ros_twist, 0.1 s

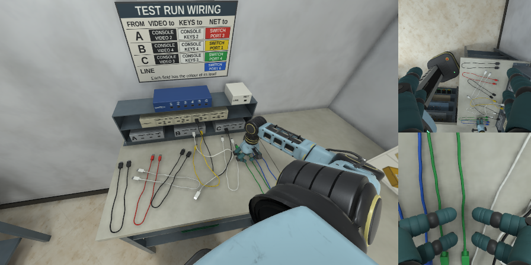R 307 -502 23, -7 3 -100, 42 91 0, 16, tips 19 -16 109, 19 16 108, -19 16 109, -19 -17 109. L 500 276 574, 0 0 -100, 91 -43 0, 112, tips 19 66 131, 19 -66 131, -19 -66 131, -19 66 131. Base. Head -38 45. Camera 117 -51 648, 56 -44 -71, -62 -79 0

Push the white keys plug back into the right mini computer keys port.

right_twist: {linear: {x: 0.002, y: -0.006, z: -0.059}, angular: {x: 0.00, y: 0.00, z: 0.00}}
right_gripper: {position: 0.012}
right_thumb: {thumb_x: 0.000, thumb_y: 0.000, thumb_z: 0.000}
right_index: {index_x: 0.000, index_y: 0.000, index_z: 0.000}
right_middle: {middle_x: 0.000, middle_y: -0.010, middle_z: 0.000}
right_ring: {ring_x: 0.000, ring_y: 0.010, ring_z: 0.000}
left_twist: {linear: {x: 0.000, y: 0.000, z: 0.000}, angular: {x: 0.00, y: 0.00, z: 0.00}}
left_gripper: {position: 0.112}
left_thumb: {thumb_x: 0.000, thumb_y: 0.000, thumb_z: 0.000}
left_index: {index_x: 0.000, index_y: 0.000, index_z: 0.000}
left_middle: {middle_x: 0.000, middle_y: 0.000, middle_z: 0.000}
left_ring: {ring_x: 0.000, ring_y: 0.000, ring_z: 0.000}
cmd_vel: {linear: {x: 0.000, y: 0.000}, angular: {z: 0.00}}
head: {pan: 0.00, tilt: 0.00}
